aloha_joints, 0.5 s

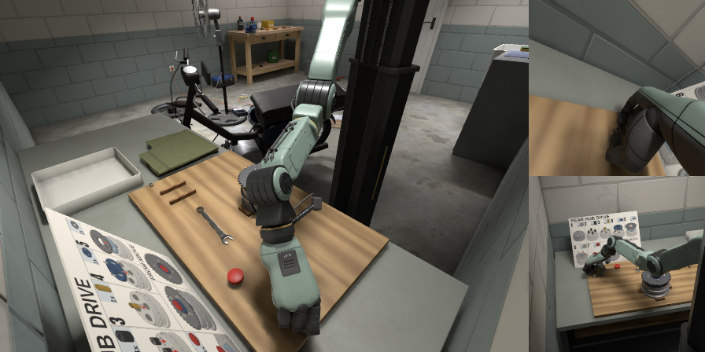R joints -46 42 45 26 -58 -47, 518 582 18, 0 1 -100, 10 99 1, 10, tips 22 36 128, 24 77 130, 8 52 89, -13 48 79. Torso joints 668. Base. Camera 668 815 534, -29 -77 -56, -93 36 -2
[-0.797, 0.731, 0.777, 0.461, -1.019, -0.816, 0.09, 0.022, 0.036, 0.128, 0.024, 0.077, 0.130, 0.008, 0.052, 0.089, -0.013, 0.048, 0.079, 0.668, 0.000, 0.000, 0.000]

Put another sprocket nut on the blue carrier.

[-0.799, 0.729, 0.774, 0.452, -1.014, -0.814, 0.03, 0.022, 0.041, 0.128, 0.024, 0.073, 0.131, 0.008, 0.053, 0.089, -0.013, 0.048, 0.078, 0.668, 0.000, 0.000, 0.000]
